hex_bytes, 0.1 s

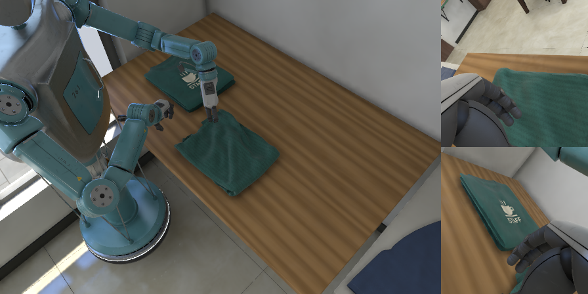R -257 946 820, 1 99 12, 33 -12 94, 42, tips 15 19 124, 21 75 125, 4 75 125. L -91 944 853, -2 99 12, -23 -12 97, 41, tips 15 -19 124, 21 -75 125, 4 -75 125. Base. Camera 1888, -4 80 59, 100 6 0

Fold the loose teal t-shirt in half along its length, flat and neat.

7D580681D8077F88B58FF8008008008008008008008008007DD81282D8057FA7AB911800800800800800800800800800800800800
